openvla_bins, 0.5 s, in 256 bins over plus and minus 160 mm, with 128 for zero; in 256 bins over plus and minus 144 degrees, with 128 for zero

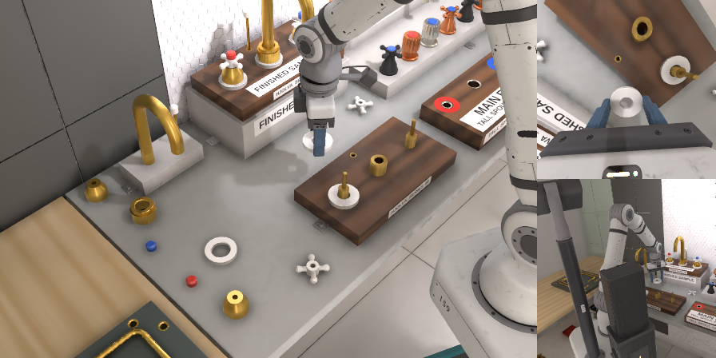R 93 -78 1201, 3 70 71, 3 71 -70, 57. Base. Camera 894, -3 -70 -71

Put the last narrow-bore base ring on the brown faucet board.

193 92 90 128 128 128 109 128 128 128
